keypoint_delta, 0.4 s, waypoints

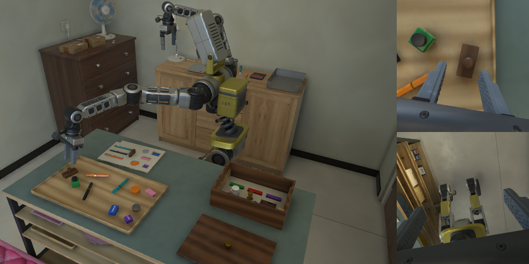R -158 501 1824, 0 100 0, 44 0 90, 110. L -537 825 1114, -17 97 -19, -74 0 67, 46. Base. Camera 1747, 2 51 86, 100 -4 0

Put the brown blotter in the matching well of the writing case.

R500500500 L487517501499499499499500499
